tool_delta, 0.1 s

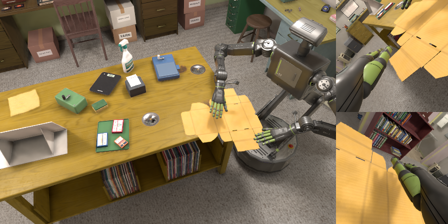R 295 1305 1120, -4 98 -18, -18 -18 -97, 28, tips 57 104 74, 27 141 101, 4 153 102, -17 145 97, -39 123 85. L 563 1289 861, -15 99 0, 99 15 -2, 30, tips 55 -104 75, 27 -144 97, 4 -153 102, -17 -145 97, -40 -122 85. Base. Camera 2125, -2 76 65, 100 3 0

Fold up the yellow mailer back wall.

R500500500500500500501t500500500i500503496m500500500r500500500l500500500 L500500500500500500499t500500500i500500500m500500500r500501501l500500500 B498533466
